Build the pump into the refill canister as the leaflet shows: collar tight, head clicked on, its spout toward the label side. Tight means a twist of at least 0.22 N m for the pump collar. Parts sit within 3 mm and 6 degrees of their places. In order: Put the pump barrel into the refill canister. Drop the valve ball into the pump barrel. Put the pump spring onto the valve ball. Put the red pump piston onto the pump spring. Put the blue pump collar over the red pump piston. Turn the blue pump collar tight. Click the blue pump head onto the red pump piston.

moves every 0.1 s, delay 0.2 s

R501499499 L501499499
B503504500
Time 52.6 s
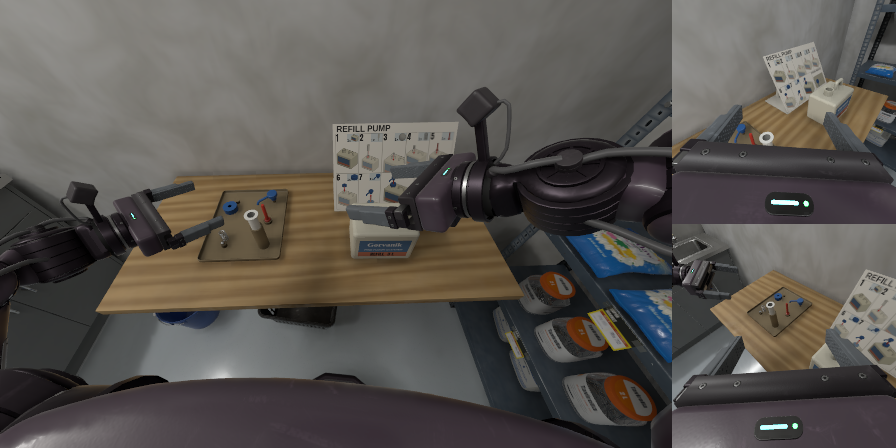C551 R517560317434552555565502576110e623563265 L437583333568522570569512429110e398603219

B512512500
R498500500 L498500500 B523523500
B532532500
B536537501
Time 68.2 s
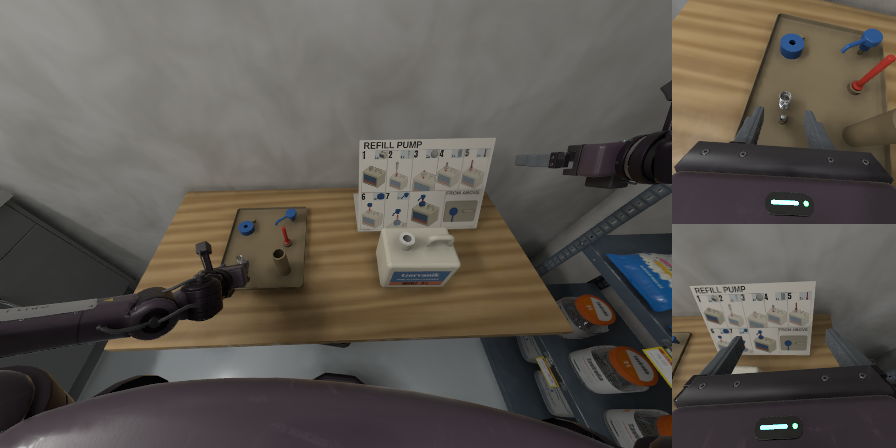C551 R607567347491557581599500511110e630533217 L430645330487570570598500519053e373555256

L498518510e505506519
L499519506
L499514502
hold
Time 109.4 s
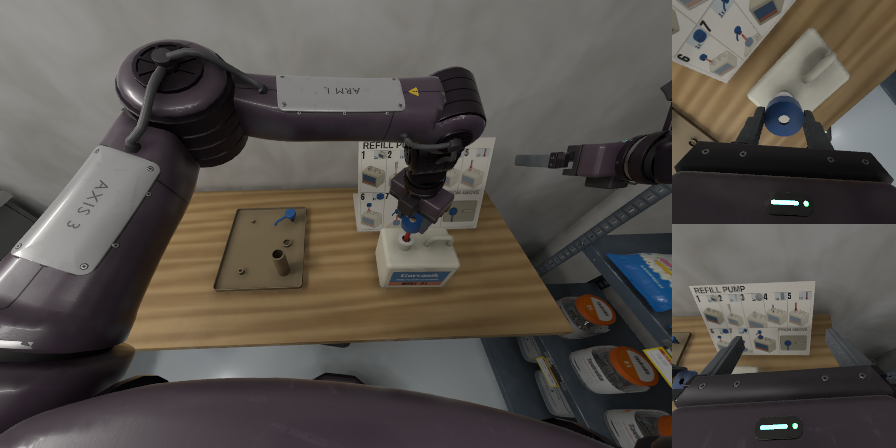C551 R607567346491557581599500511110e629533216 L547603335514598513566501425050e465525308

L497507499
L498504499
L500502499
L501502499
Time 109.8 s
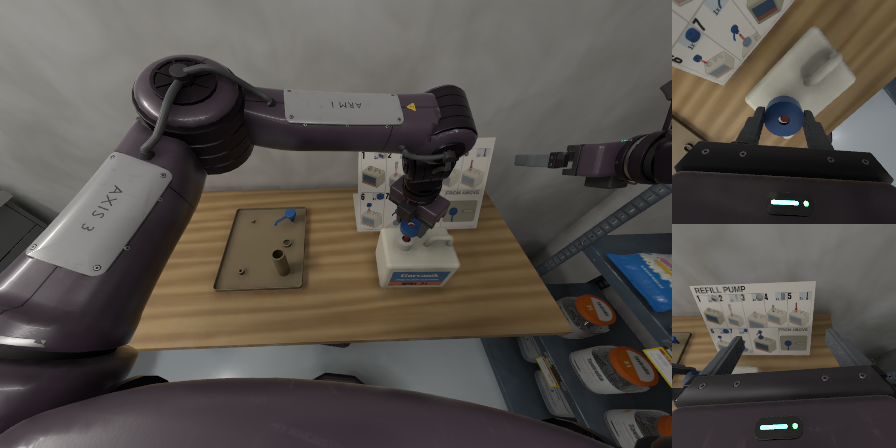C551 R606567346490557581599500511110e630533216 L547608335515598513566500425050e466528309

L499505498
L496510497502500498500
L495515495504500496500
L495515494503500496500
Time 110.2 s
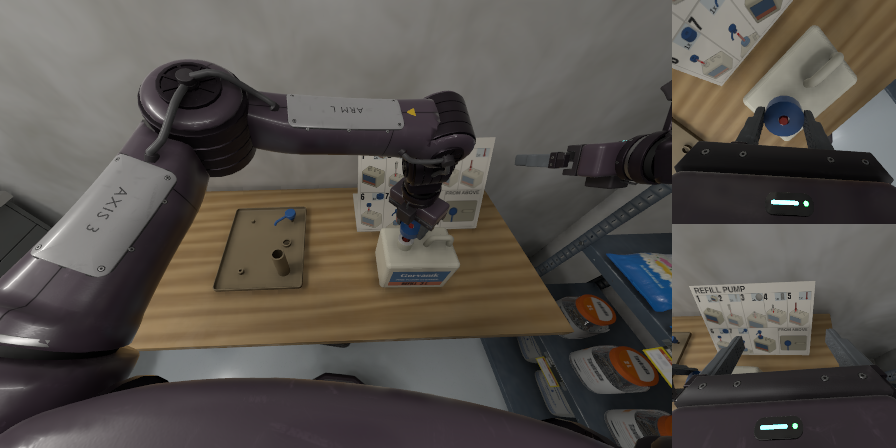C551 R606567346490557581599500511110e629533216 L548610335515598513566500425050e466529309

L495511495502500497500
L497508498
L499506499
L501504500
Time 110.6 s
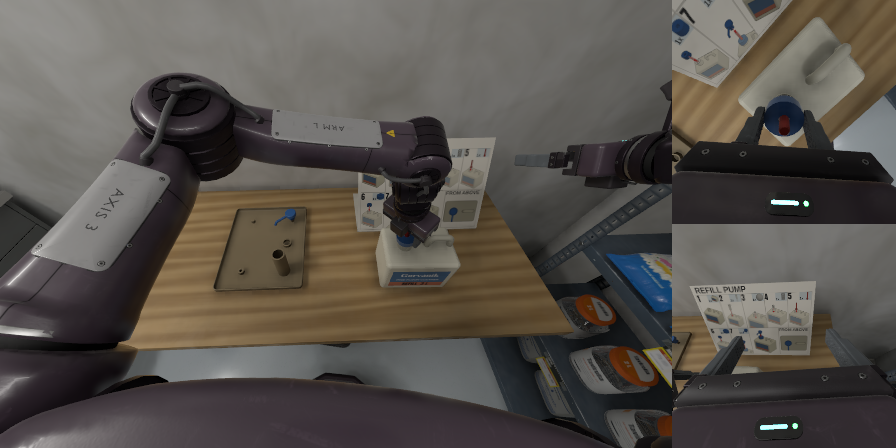C551 R606567346490557581599500511110e630533216 L546616333520596517566500425050e461532311

L502502501
L502501501
L501500501
L500500500499500501500
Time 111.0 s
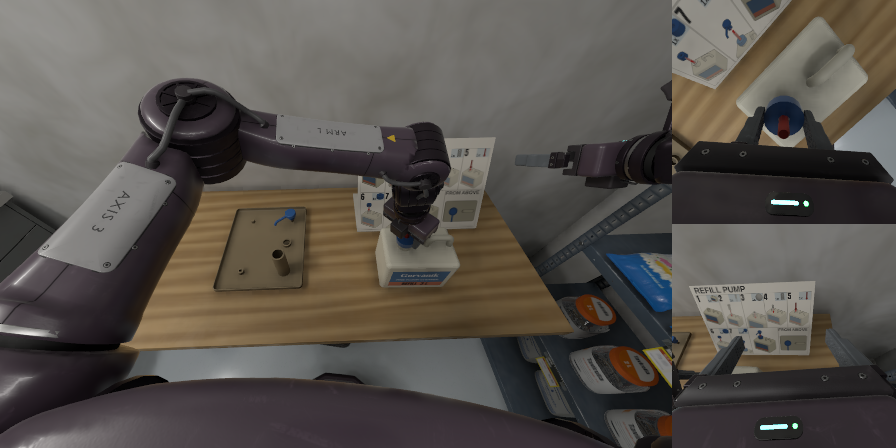C551 R606567346490557581599500511110e629533216 L547618334520597517566500425050e462533311

L500500500498500502500
L500502500497500504500
L500502500495500506500
L499502500494500507500
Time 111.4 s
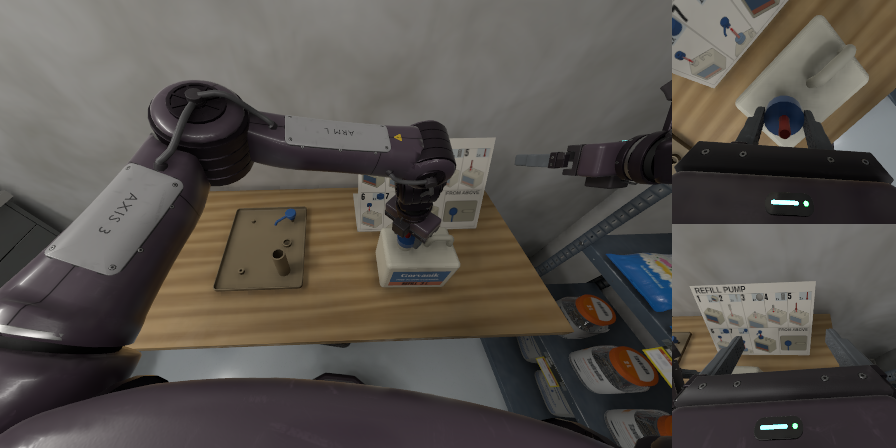C551 R607567346491557581599500511110e630533216 L548619334517597515566500425050e465534311

L499502499493500508500
L498503499493500508500
L498502498493500507500
L498501498496500504500
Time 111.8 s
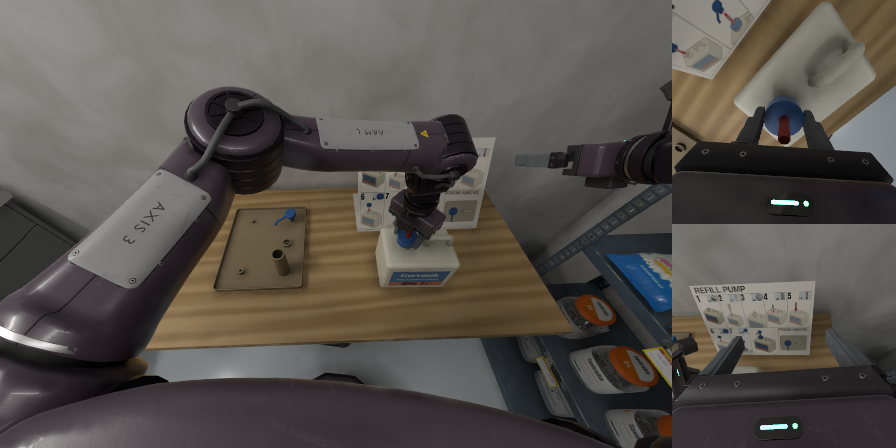C551 R606567346491557581599500511110e630533216 L548620335505600504566500425050e474534307

hold
hold
hold
L498501499500521501500e507510498
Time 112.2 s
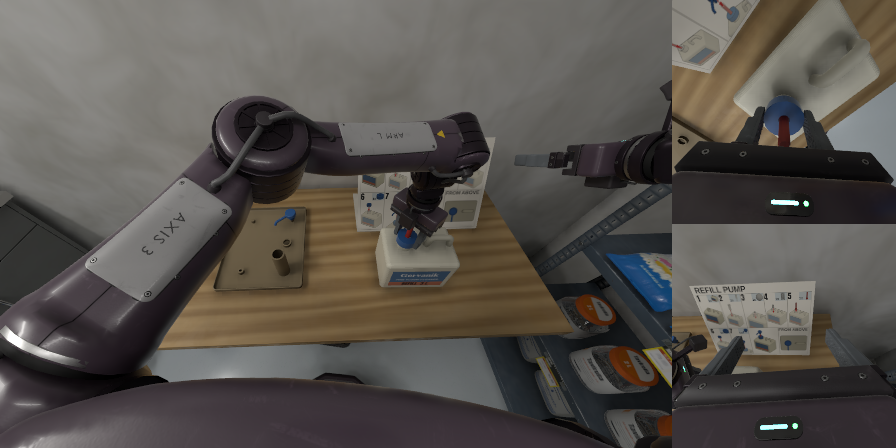C551 R606567346490557581599500511110e630533216 L548620335500600499566499425050e481535304

L499501499500542501500e506516499
L499501499500549500500e505512499
L499501499500550500500e505506498
L499501499500550500500
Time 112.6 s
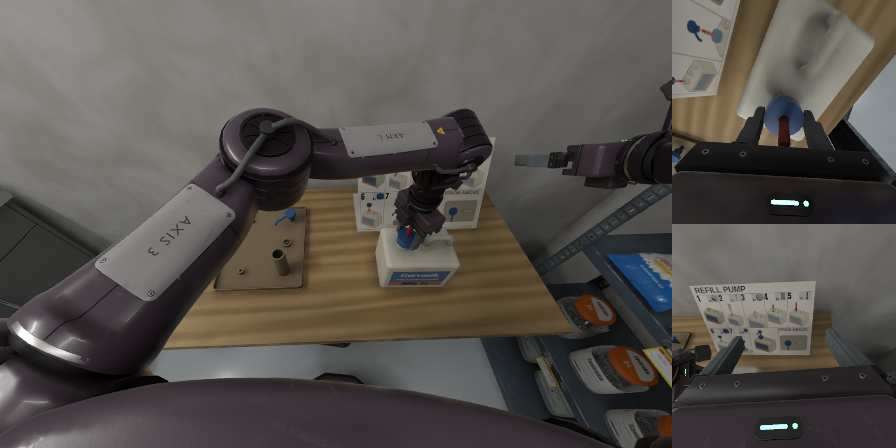C551 R606567346490557581599500511110e630533216 L548620335499600499531499405050e482538304

L499501499500550500500e503501498
L499501499500550500500
L499501499500550500500
L499501499500550500500e502497498
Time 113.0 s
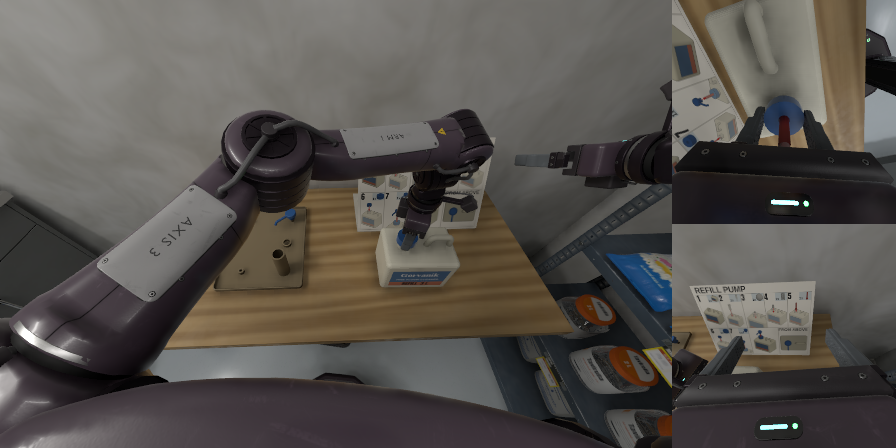C551 R606567346491557581599500511110e630533217 L548620335499600500457499410050e482538304

L499501499500546500500
L499501499500528500500
L499500499500510500500
hold
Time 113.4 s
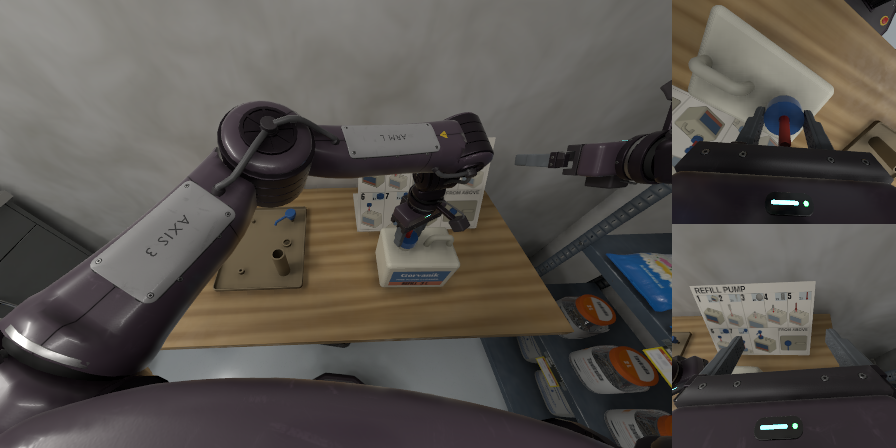C551 R606567346490557581599500511110e630533217 L548620335499600501410499457050e482536304

hold
L499500499500501500510
L499500499500501500509
hold
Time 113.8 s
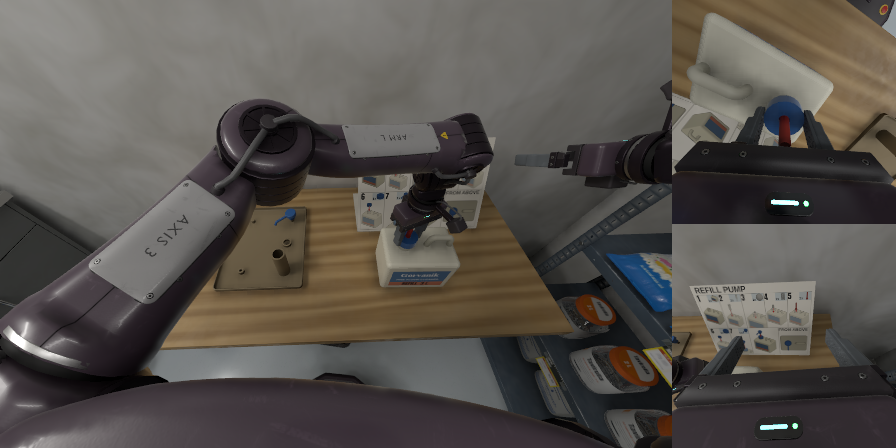C551 R606567346490557581599500511110e630533217 L548620335499600501408499461050e482536304

hold
L498500498500496500500
L497499497500477499500e501497499
L497499498500457498500e501491498
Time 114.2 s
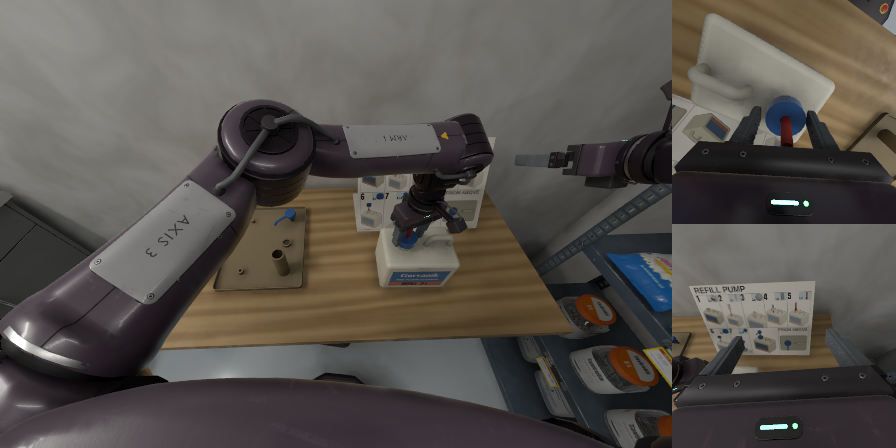C551 R606567346490557581599500511110e629533216 L548621335499600501408499461059e482536303

L498499499500449499500e502493497
L499499498500447500500e504499497
L499500498500447500500e504502498
L499500499500447500500e503501498
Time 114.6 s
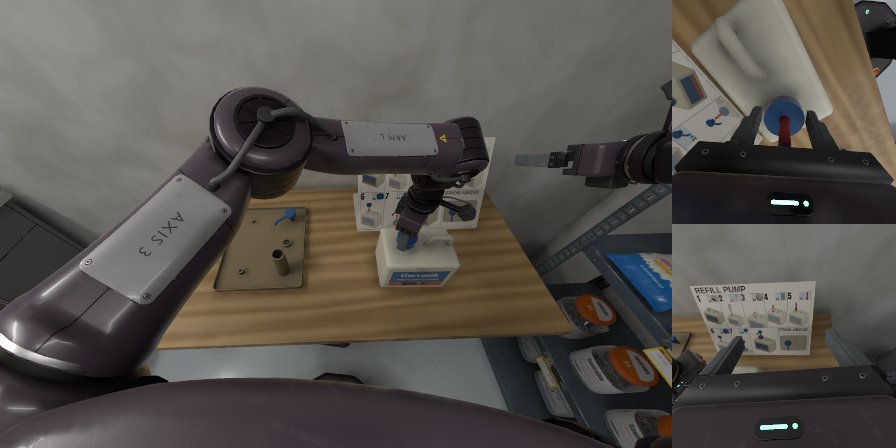C551 R606567346490557581599500511110e630533216 L548621335500600500449500414059e482533303

L498499499500447499500e504502499
L498499499500447499500e503501499
L498499498500447500500e502503499
L498499498500447500500e505502498
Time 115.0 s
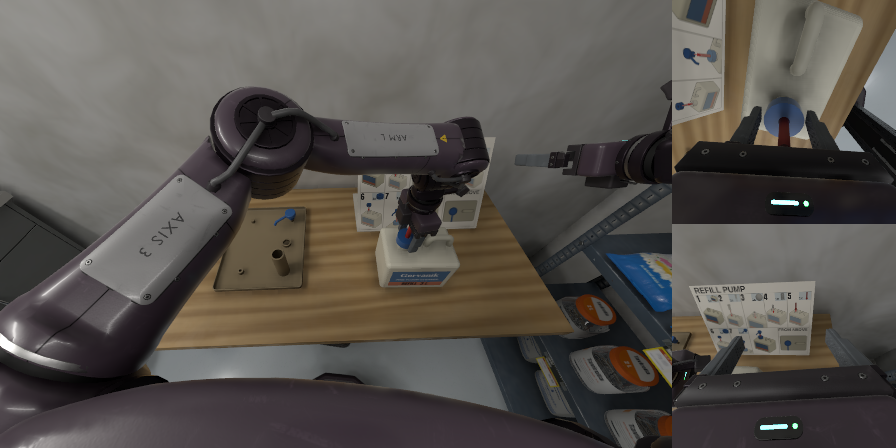C551 R606567346490557581599500511110e629533216 L548621335500600500528500404059e482533303

L498500498500447500500e504501498
L499499499500447500500e504501498
L498499499500447500500e505502498
L498499498500447500500e505502498
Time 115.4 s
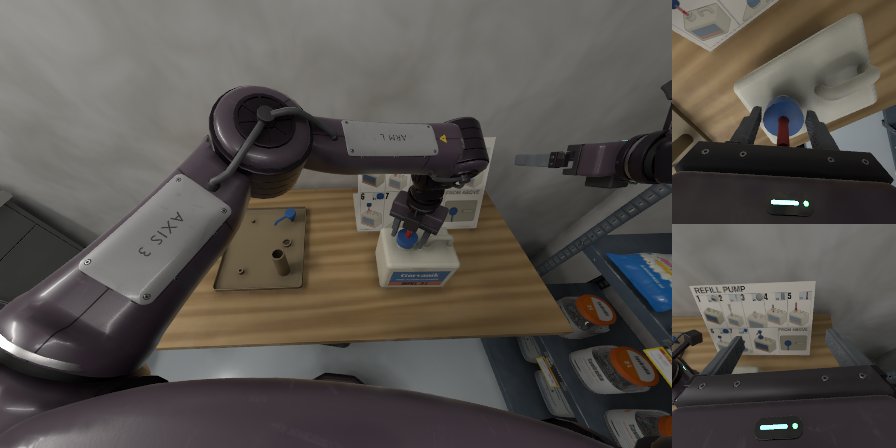C551 R606567346490557581599500511110e629533216 L548621334500600500589500454059e481532303

L498499498500447500500e502502499
L498499499501447500500e503503499
L498500499500447500500e505502498
L499500498500447500500e505500497
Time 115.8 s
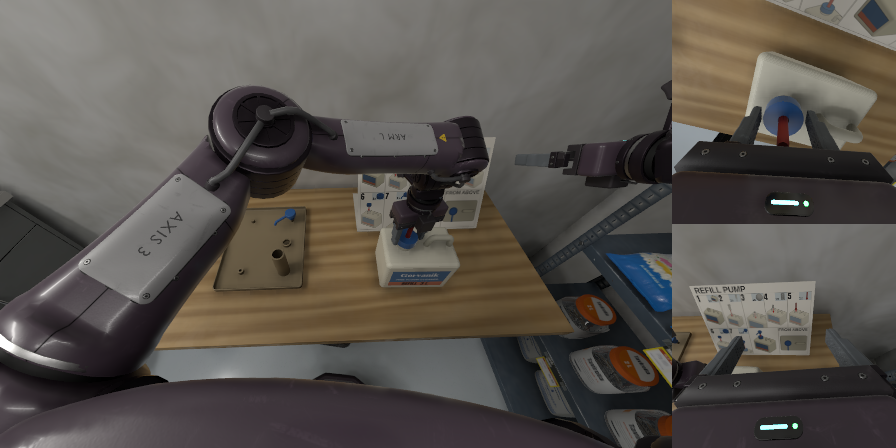C551 R606567346490557581599500511110e629533216 L548620335500600500594500533059e481532303

L499499498500448500500e504502498
L498499498500448500500e503503499
L498499499500447500500e502503499
L498500499500447500500e504502498
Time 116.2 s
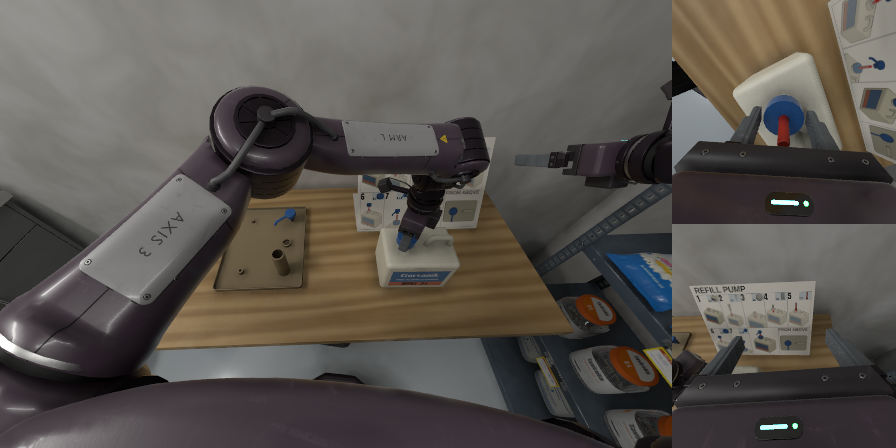C551 R606567346490557581599500511110e629533216 L548620334500600500542500591059e481533303

L498500499500447500500e504502498
L499499498500447500500e504502498
L499499498500447500500e503502498
L498499498500447500500e503501498
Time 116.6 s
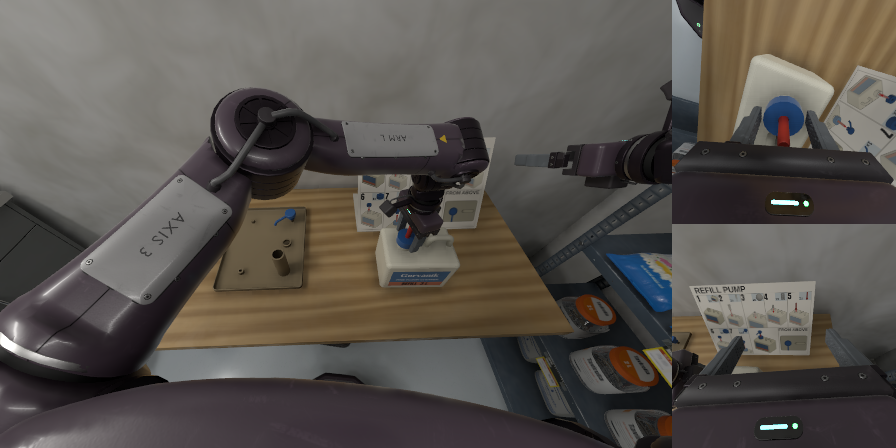C551 R606567346490557581599500511110e629533216 L548621335500600500462500593059e482533303

L498499499500447500500
L498499499500451499500e502508501
L498500499500470499500
L498499499500490500500
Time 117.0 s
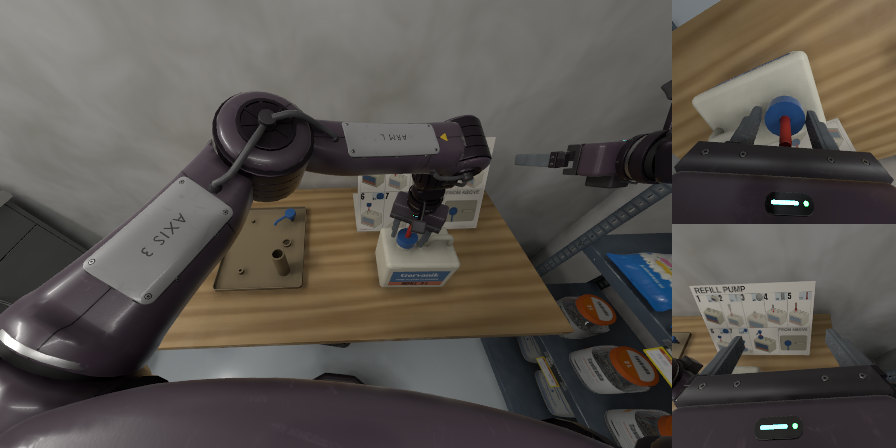C551 R606566346490557581599500511110e629533216 L548620335500600500407500537059e482534303

hold
hold
hold
hold
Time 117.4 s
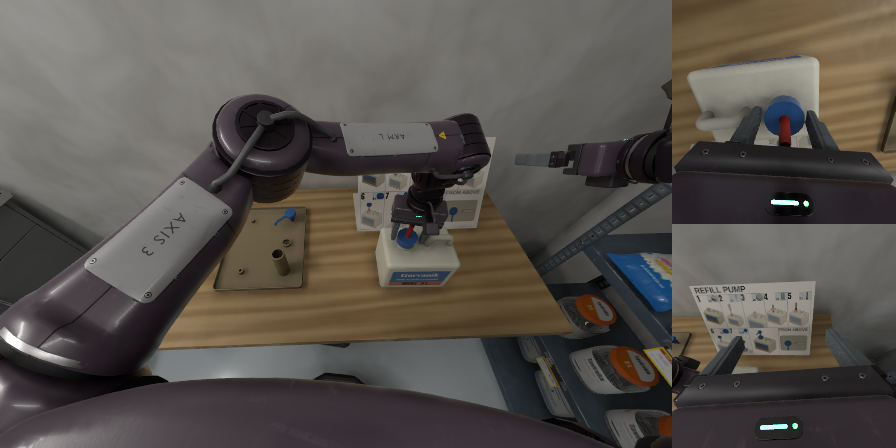C551 R606566346490557581599500511110e629533216 L548620335500600500402500520059e481534304

hold
L497499498
hold
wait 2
L499500498500500500485
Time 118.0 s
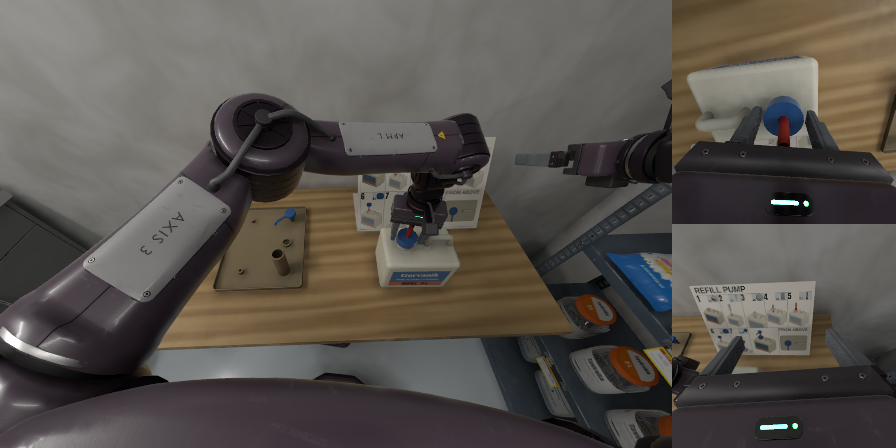C551 R606566346490557581599500511110e630533216 L547620334500600500402500520059e481534304

hold
hold
L498499499
hold
hold
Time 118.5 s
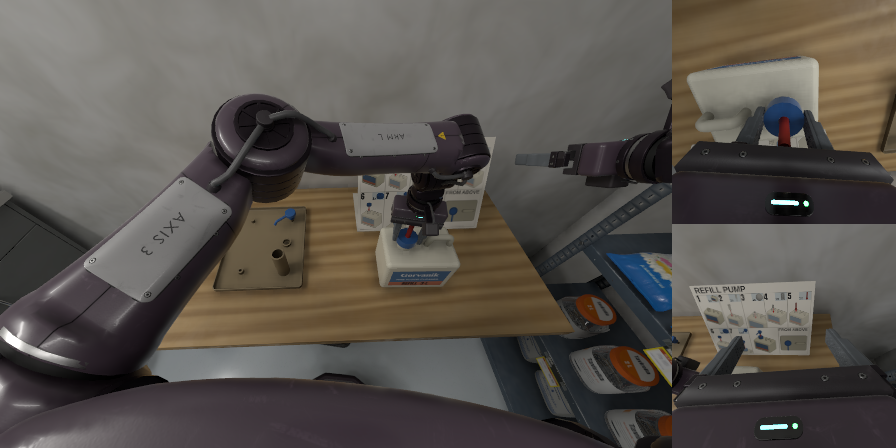C551 R606566346490557581599500511110e630533216 L548620334500600500402500520050e481534304

L498499499500512500491
L498499499500533500500
L498499499500548499500
L498499499500553499500e504498498
L498499499500553500500e503503499
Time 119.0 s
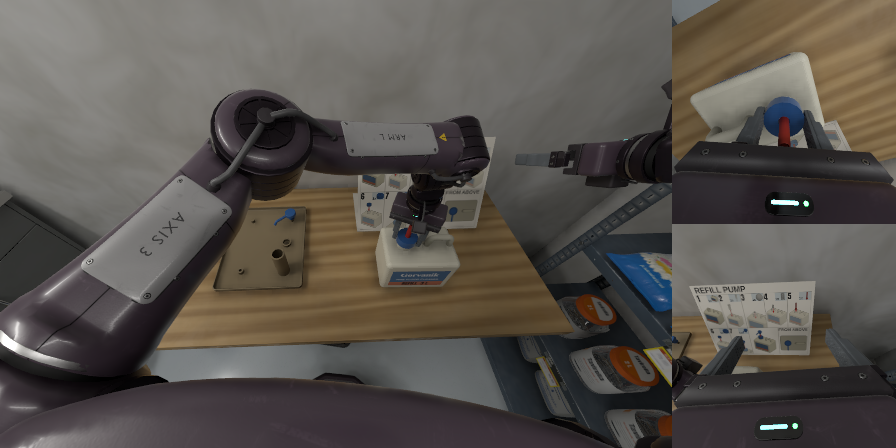C551 R606566346490557581599500511110e629533216 L547620334500600500414500551049e481533304

L499499499500553500500e502504499
L499499499500553499500e503502499
L499499498500553499500e503501499
L499499498500553500500e504502498
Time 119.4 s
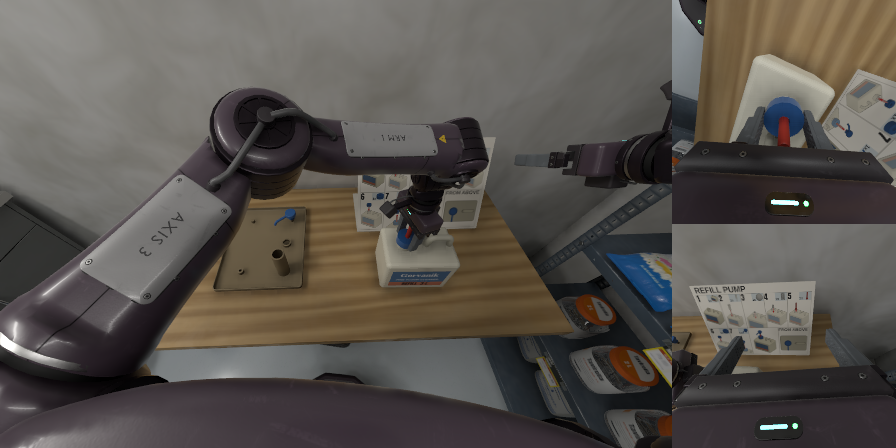C551 R606567346490557581599500511110e629533216 L547621334500600500478500598049e481533303

L499499498500553500500e502504499
L499499498500554500500
L499499498500554500500e504501498
L498499498500553500500e502505500
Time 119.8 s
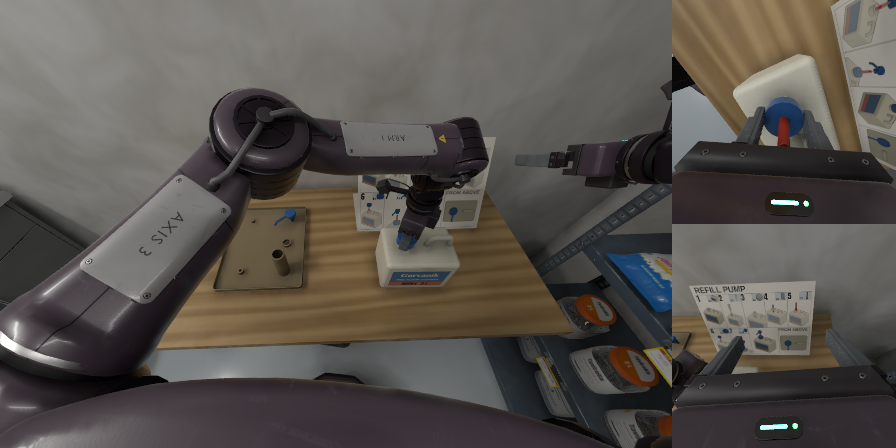C551 R606567346490557581599500511110e629533216 L547621334500600500556500583049e481533303

L498499498500553500500
L498499498500553500500e504501498
L498499498500553500500e504504499
L498499498500553500500e503503499
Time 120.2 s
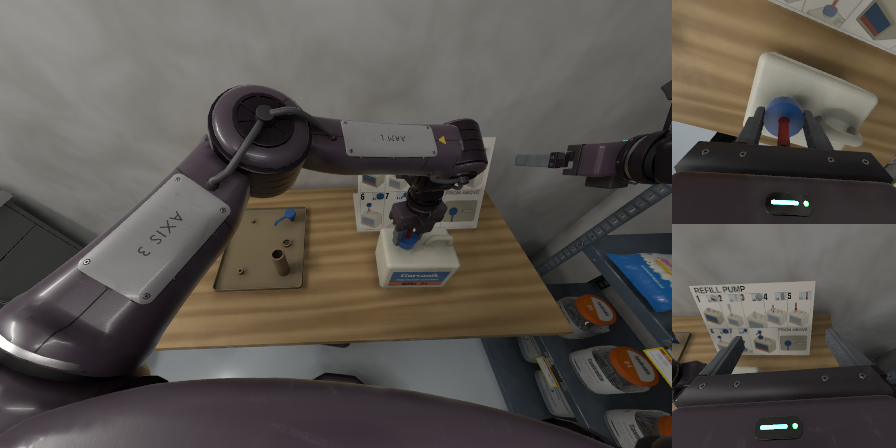C551 R606567346490557581599500511110e629533216 L547621334500600500599500516049e481532303

L498499498500553500500e504501498
L498499498500553500500e505503498
L498499498500553500500e505502498
L498499498500553500500e505503498
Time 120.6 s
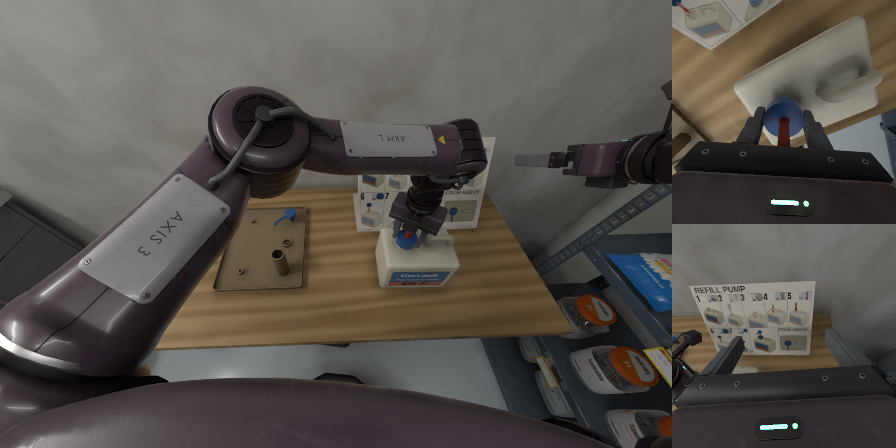C551 R606567346490557581599500511110e629533216 L548621334500600500580500439049e481533303

L498499498500553500500e505502498
L498499498500553500500e504502498
L497499498500553500500e505502498
L497499498500553500500e503503499
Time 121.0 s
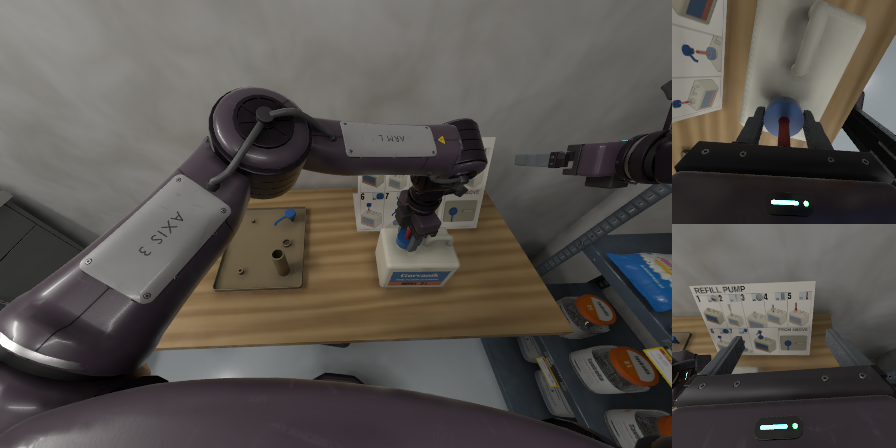C551 R606567346490557581599500511110e629533216 L548621334500600500511500401049e481533303

L497499498500553500500e505501498
L498499498500554500500e506501497
L498499499501554500500e506504498
L498499499500541500500
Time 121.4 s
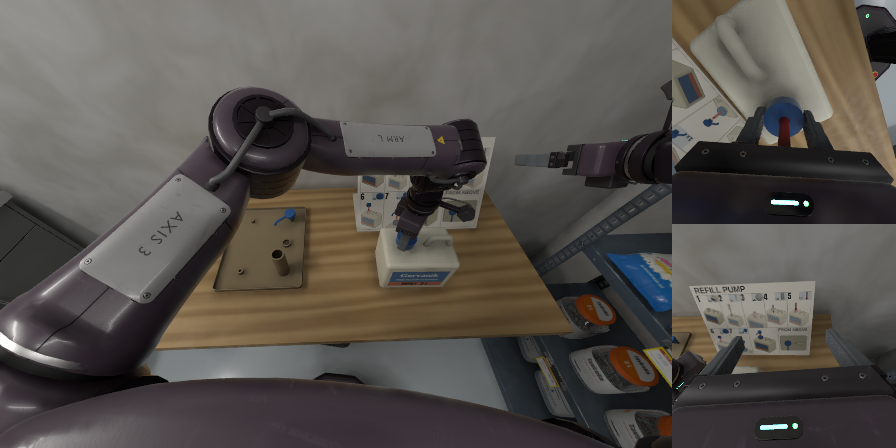C551 R606567346490557581599500511110e629533216 L547621334500600500435500424049e481533303

L498499499500519500500
hold
hold
L498499499501500500510
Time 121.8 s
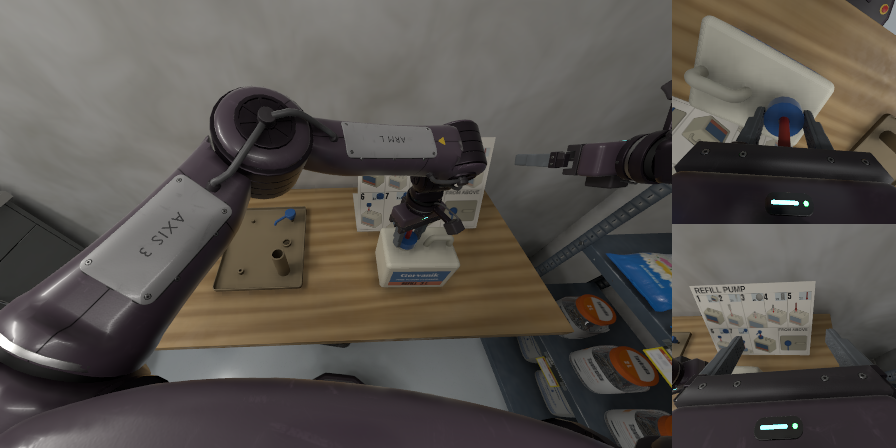C551 R606567346490557581599500511110e629533216 L548621334500600500407500463049e481533303

hold
hold
hold
hold
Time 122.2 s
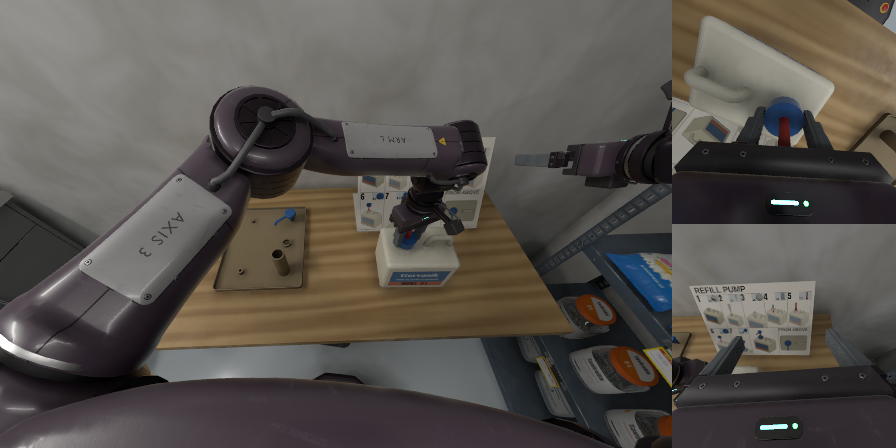C551 R606567346490557581599500511110e629533216 L548621334500600500407500463049e481533303

hold
L499499498500496500500
L499499498500477500500e505503498
L498500498500457500500e503503499
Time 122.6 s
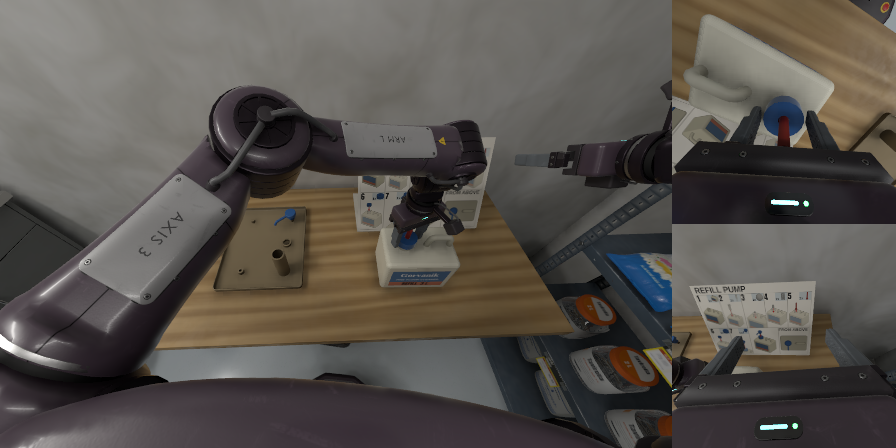C551 R606567346490557581599500511110e630533216 L548621334500600500407500462059e481533303

L498500498500449500500e503504499
L498499499500447499500e504503499
L498499499500447499500e503502499
L498499498500447500500e502502499
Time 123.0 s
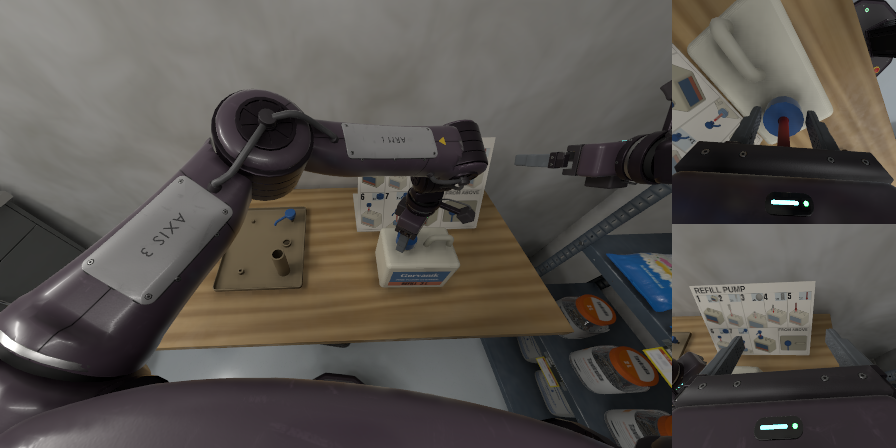C551 R606567346491557581599500511110e629533216 L548622334500600500448500414059e481533303

L499499498500447500500e504501498
L499499499500447500500e504502498
L498499499500447500500e504501498
L498499498500447500500e503500498
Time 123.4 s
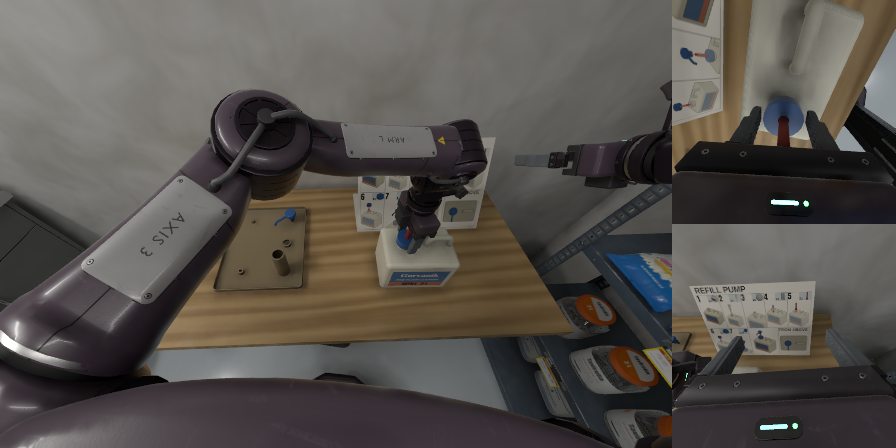C551 R606567346490557581599500511110e629533216 L548622334500600500527500404059e481533304

L498499498501447500500e504500498
L498500498500447500500e503503499
L498499499500447500500e503504499
L498499499500447500500e504502498
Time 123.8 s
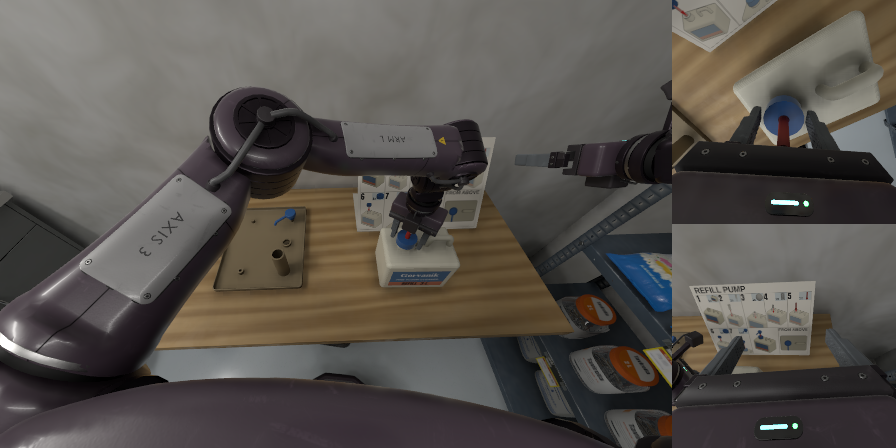C551 R606567346490557581599500511110e629534216 L548621334500600500588500453059e481533303

L499499499500447500500e503501498
L499499498500447500500e504502498
L499500498500447500500e504502498
L498500498500447500500e505502498
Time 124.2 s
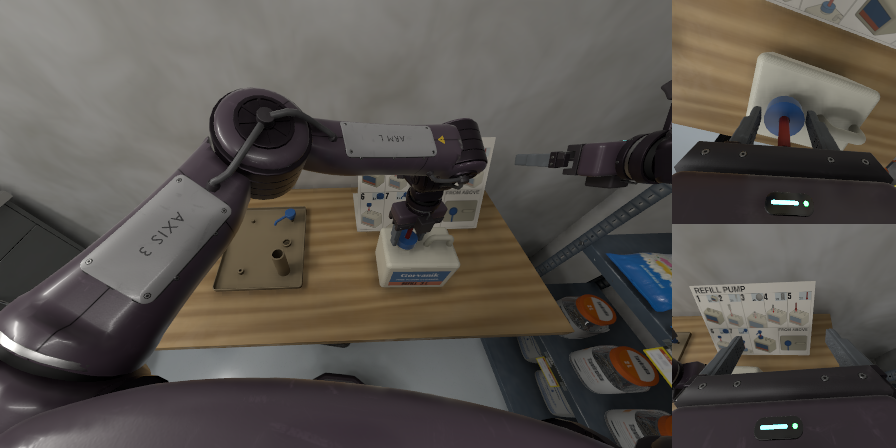C551 R606567346490557581599500511110e629534216 L547621334500600500595500532059e481533304

L498499499500447500500e503503499
L498499499500447500500e503503499
L498499499500447500500e504501498
L498499498500447500500e504501498
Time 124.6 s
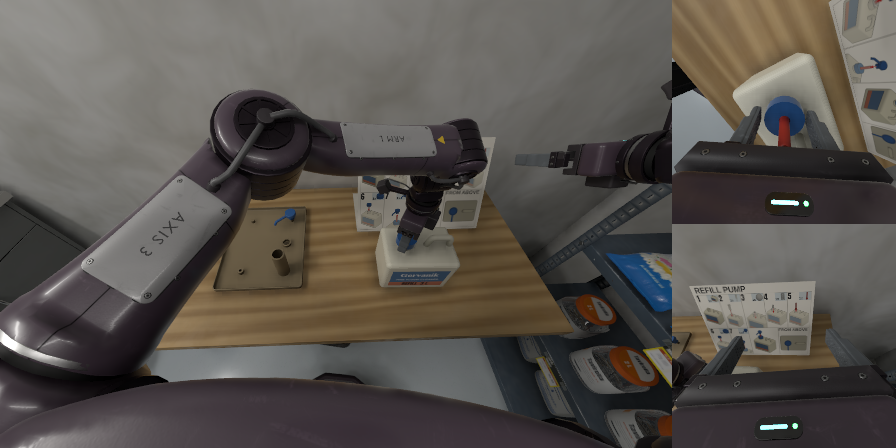C551 R606567346490557581599500511110e629534216 L548621334500600500542500591059e481534304

L499499498500447500500e503500498
L499499499500447500500e504502498
L498499499500447500500e504502498
L498500498500447500500e503503499
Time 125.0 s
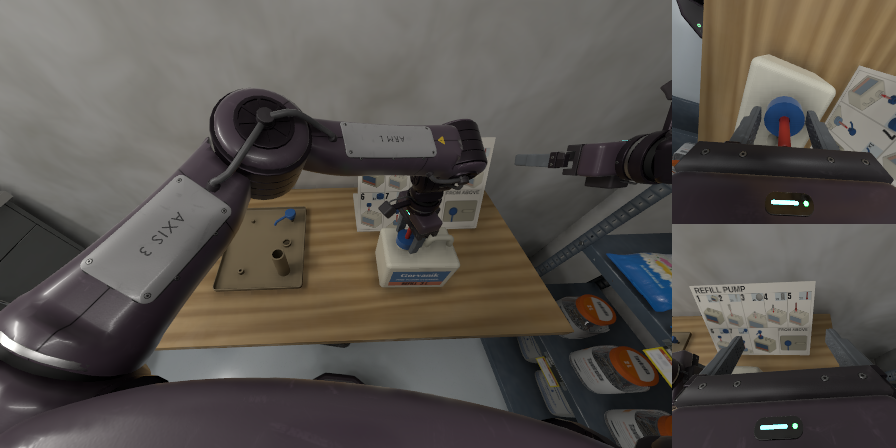C551 R606567346490557581599500511110e629534216 L548621334500600500463500593059e481533304

L498499499500447500500e502506500
L498499499500451500500
L498500498500469500500
hold
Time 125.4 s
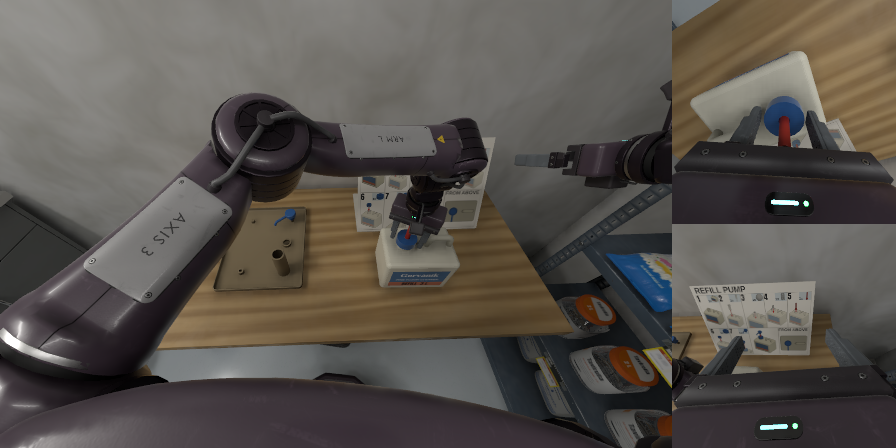C551 R606567346490557581599500511110e629533216 L547621334500600500407500537059e481534304

hold
hold
L498499498500500500485
hold
L499499499
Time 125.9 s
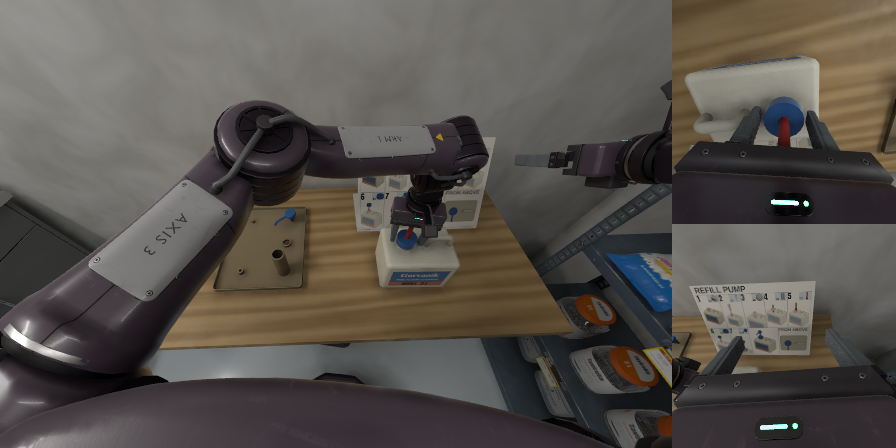C551 R606567346490557581599500511110e629533216 L547622334500600500402500520059e481536304

hold
hold
hold
L498499498500500500492
hold
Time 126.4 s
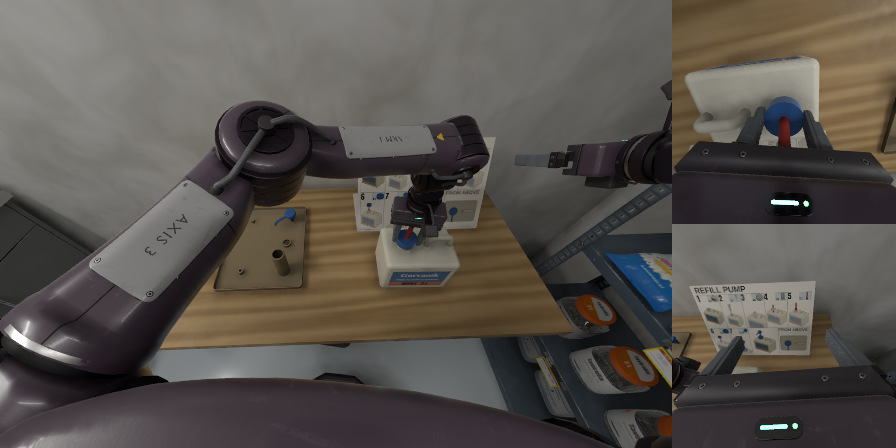C551 R606567346490557581599500511110e630533216 L548621334500600500402500520049e481536304

L498499498500513500500
L498499498500534499500e505491496
L498499498500549500500
L498500498500553500500e504497497
L498500498500553500500e503503499
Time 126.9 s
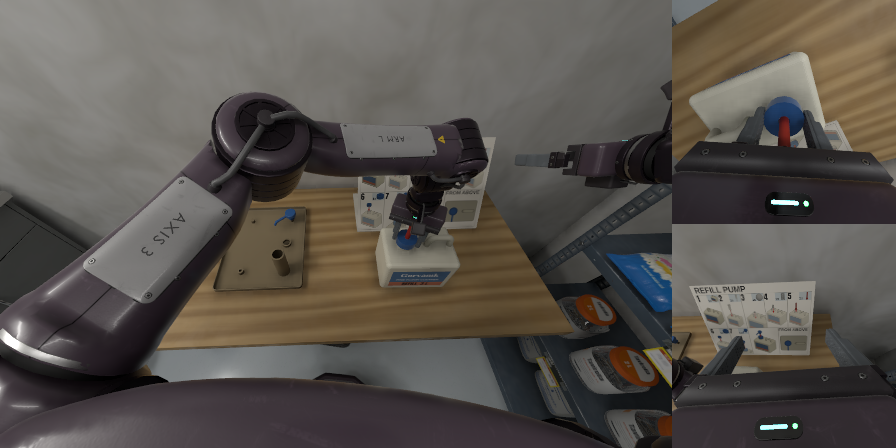C551 R606567346490557581599500511110e629533216 L548621334500600500414500552049e481534304

L499500498500553500500e503505499
L499500498500553500500e503505499
L499499498500554500500e503504499
L499499498500554500500e503504499
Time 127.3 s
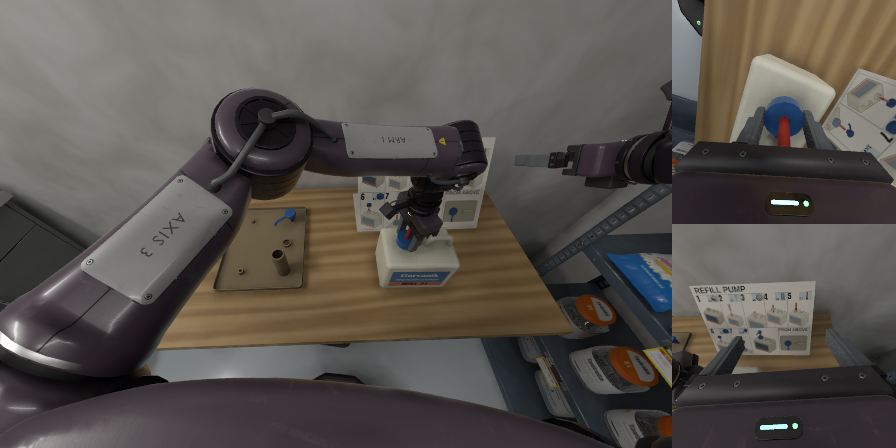C551 R606567346491557581599500511110e630533216 L548622334500600500479500598049e482533303

L499499498500553500500
L499499498500553500500e503501498
L498499498500554500500e504504499
L498499498500554500500e503503499
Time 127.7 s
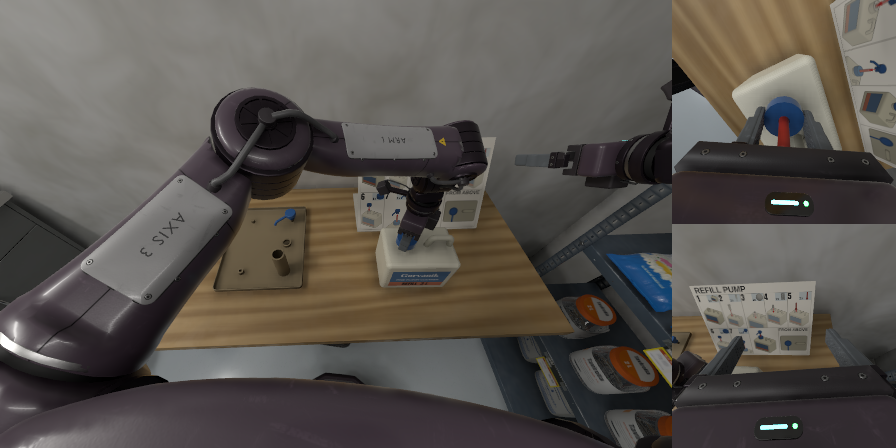C551 R606567346490557581599500511110e630533216 L548622334500600500557500582049e482533303

L498499498500553500500e503502499
L498499498500553500500e505501498
L498499498500554500500e505502498
L498499498500554500500e505503498
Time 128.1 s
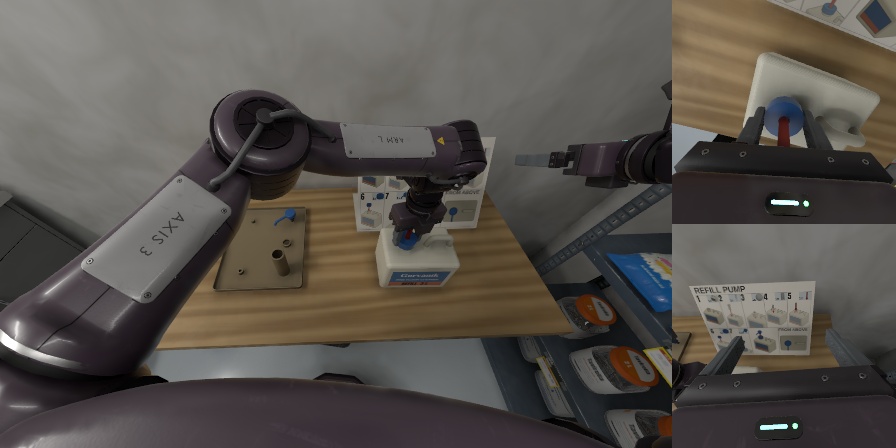C551 R606567346490557581599500511110e629533216 L547622334500600500599500514049e481534303

L498499498500553500500e505502498
L498499498500554500500e506503498
L498499498500554500500e505503498
L498499498500553500500e505502498
